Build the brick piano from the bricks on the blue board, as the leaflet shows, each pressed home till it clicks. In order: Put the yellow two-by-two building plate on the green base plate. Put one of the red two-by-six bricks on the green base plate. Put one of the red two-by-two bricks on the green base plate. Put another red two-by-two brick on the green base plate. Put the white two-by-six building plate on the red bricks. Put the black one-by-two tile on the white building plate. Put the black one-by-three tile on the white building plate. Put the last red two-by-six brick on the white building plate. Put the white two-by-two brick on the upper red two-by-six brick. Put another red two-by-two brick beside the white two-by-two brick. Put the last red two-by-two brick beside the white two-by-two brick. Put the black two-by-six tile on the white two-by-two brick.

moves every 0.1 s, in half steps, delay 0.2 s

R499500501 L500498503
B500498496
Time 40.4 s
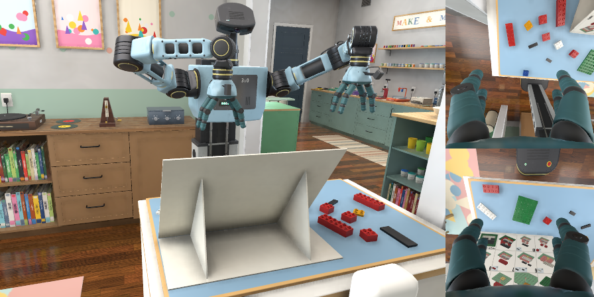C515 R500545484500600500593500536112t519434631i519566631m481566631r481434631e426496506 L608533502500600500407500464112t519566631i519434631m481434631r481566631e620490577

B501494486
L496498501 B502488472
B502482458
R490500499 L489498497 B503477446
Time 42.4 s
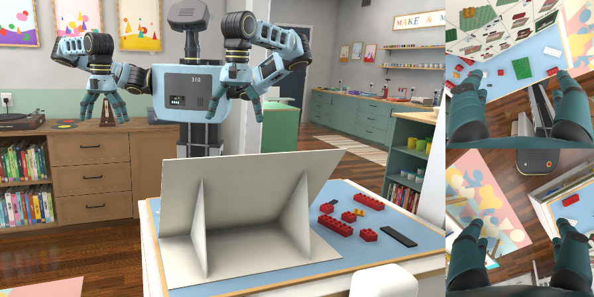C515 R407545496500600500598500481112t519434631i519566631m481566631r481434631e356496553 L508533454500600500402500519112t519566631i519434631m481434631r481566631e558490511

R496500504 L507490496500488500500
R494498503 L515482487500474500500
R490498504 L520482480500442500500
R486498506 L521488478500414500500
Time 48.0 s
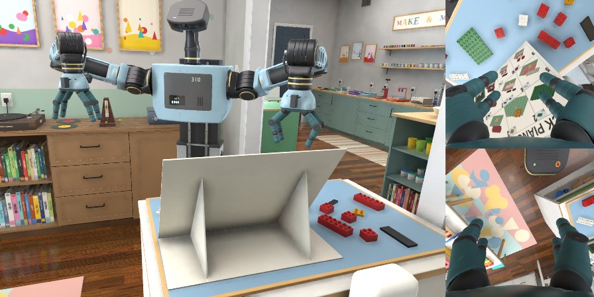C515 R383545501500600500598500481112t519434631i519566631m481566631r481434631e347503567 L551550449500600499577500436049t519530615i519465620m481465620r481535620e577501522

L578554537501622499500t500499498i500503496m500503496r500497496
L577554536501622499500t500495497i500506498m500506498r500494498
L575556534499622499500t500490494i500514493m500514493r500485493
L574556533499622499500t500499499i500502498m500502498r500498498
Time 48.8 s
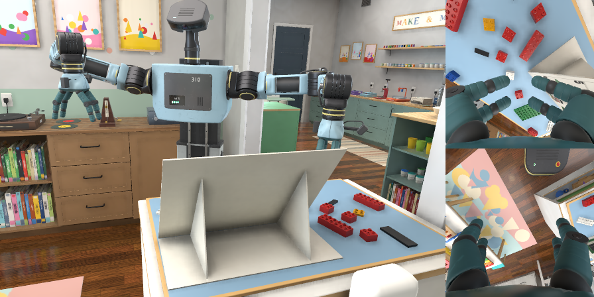C515 R383545501500600500598500481112t519434631i519566631m481566631r481434631e347503567 L579571461499600499441499419027t519523610i519480610m481480610r481520609e590517538

L585564533499622499500
L590568534499622499500t500501500
L592574537499620499500
L594580538500614497500
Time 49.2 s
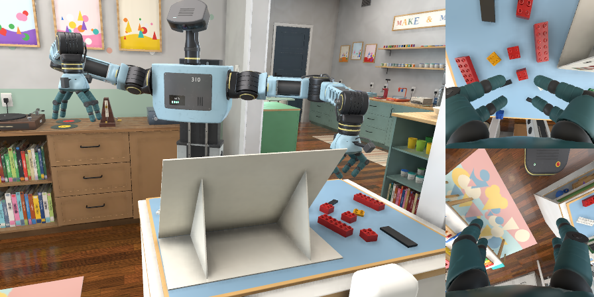C515 R383545501500600500598500481112t519434631i519566631m481566631r481434631e347503567 L594582467499600500402499481038t519527612i519473612m481473612r481527611e593522544

L584580534500596497500
L568574527499574499500
L543560516499546499500
L520546508
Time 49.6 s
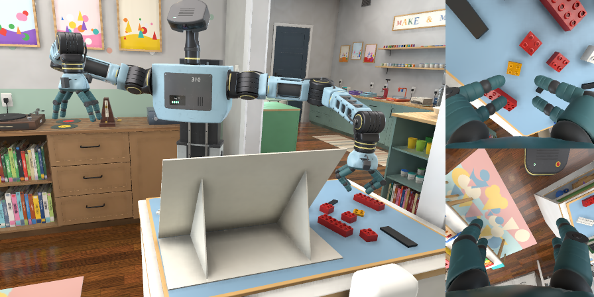C515 R384545501500600500598500481112t519434631i519566631m481566631r481434631e348503567 L610597473500600500409500541038t519527612i519473612m481473612r481527611e593524545

L506526503
L500510503
hold
hold
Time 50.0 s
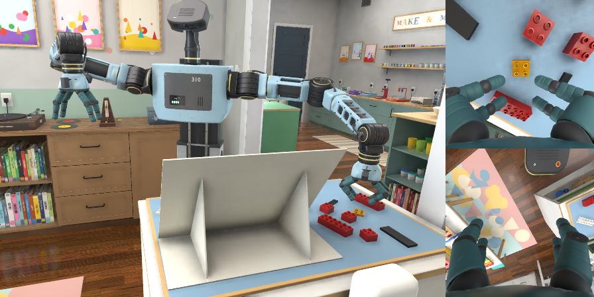C515 R384545500500600500598500481112t519434631i519566631m481566631r481434631e348503567 L613603473500600500413500550038t519527612i519473612m481473612r481527611e593524544

hold
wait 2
L496498501
hold
hold
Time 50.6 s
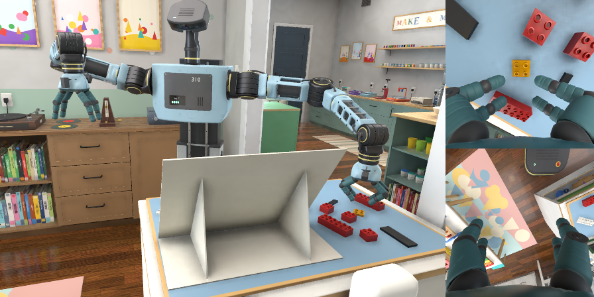C515 R384545500500600500598500481112t519434631i519566631m481566631r481434631e348503567 L612603473500600500413500549038t519527612i519473612m481473612r481527611e593524544

L499498501
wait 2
L497510503
L499524504
L499538504
L499544504500500500500
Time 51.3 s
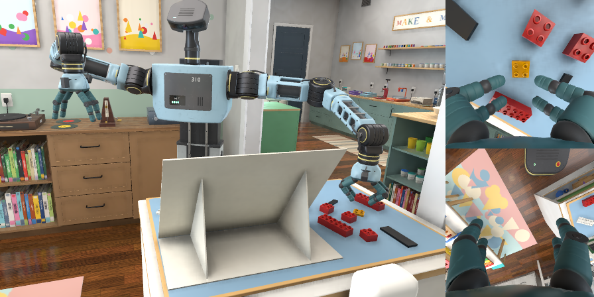C515 R384545501500600500598500481112t519434631i519566631m481566631r481434631e348503567 L612604473500600500413500549038t519527612i519473612m481473612r481527611e592524543

L497540503
L497530503
hold
L500506503
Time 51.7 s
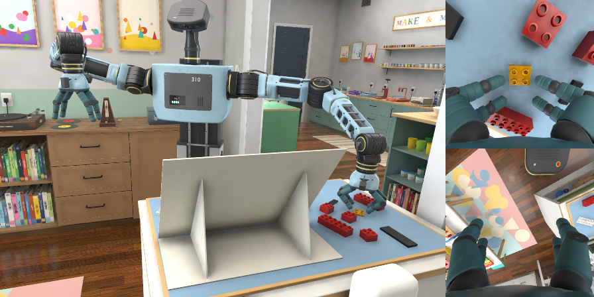C515 R384545500500600500598500481112t519434631i519566631m481566631r481434631e348503567 L612612474500600500413500549038t519527612i519473612m481473612r481527611e591524540

L500506503
hold
hold
L500502503r500501501
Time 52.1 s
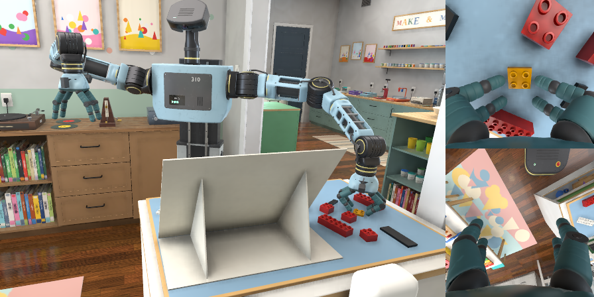C515 R383545501500600500598500481112t519434631i519566631m481566631r481434631e348503567 L612612474500600500413500549038t519527611i519473611m481473611r481527611e591524540

L500498503
hold
hold
hold
Lt500497498i500503498m500503498r500498498
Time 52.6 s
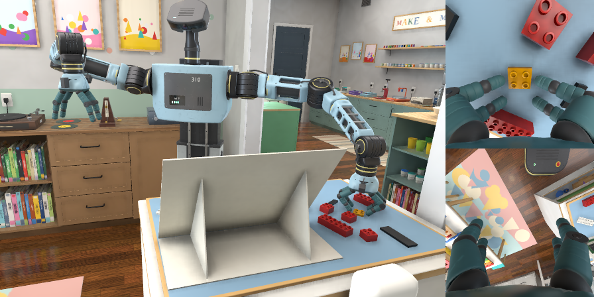C515 R383545501500600500598500481112t519434631i519566631m481566631r481434631e348503567 L612612474500600500413500549035t519526610i519474611m481474611r481526611e591524540

Lr500497498
Lt500497498i500503498m500503498
Lt500497499i500503499m500503499r500496499
Lt500496499i500504499m500504499r500496499
Lt500495500i500505500m500505500r500494500
Lt500495500i500505500m500505500r500495500
Lt500495500i500505500m500505500r500495500
Lt500501500i500500499m500505500r500495500
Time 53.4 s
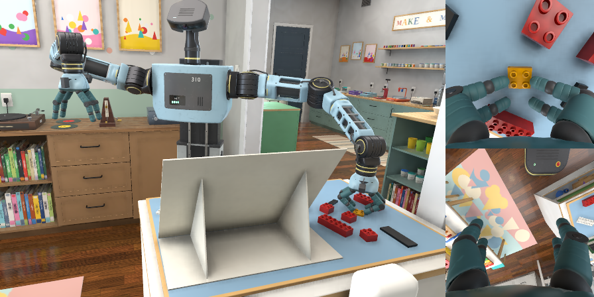C515 R384545501500600500598500481112t519434631i519566631m481566631r481434631e348503567 L612612474500600500413500549024t519519609i519480609m481480609r481519609e591524540

Li500499499m500505500r500495500
R500500503 Lm500505500r500495500
Lm500505500r500495500
Lm500505500r500495500
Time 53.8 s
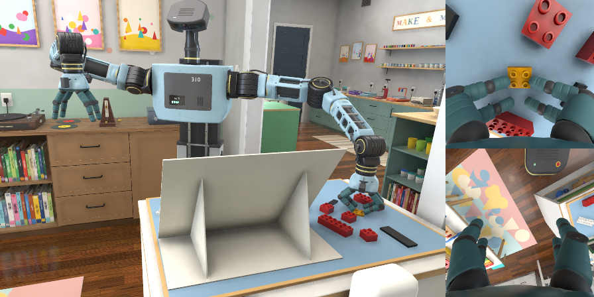C515 R384545501500600500598500481112t519434631i519566631m481566631r481434631e348503567 L612612474500600500413500549024t519520609i519480609m481486609r481514609e591524540

Lm500505500r500495500
Lm500505500r500495500
Lm500505500r500495500
Lt500499500i500501500m500501499r500499499
